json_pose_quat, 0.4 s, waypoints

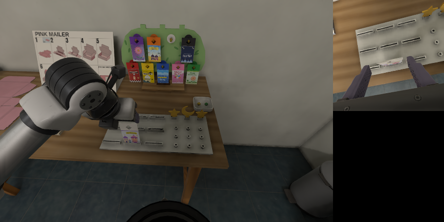R 547 140 922, 50 -1 -87, -3 -100 0, 69. Base. Camera 252 2 1243, 72 2 -69, 3 -100 0
{"arm": {"position": [0.547, 0.140, 0.922], "rotation": [0.003, 0.966, -0.014, 0.258], "gripper": 0.069}, "base": [0.000, 0.000, 0.000]}

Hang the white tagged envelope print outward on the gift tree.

{"arm": {"position": [0.560, 0.139, 0.874], "rotation": [0.004, 0.969, -0.015, 0.247]}}
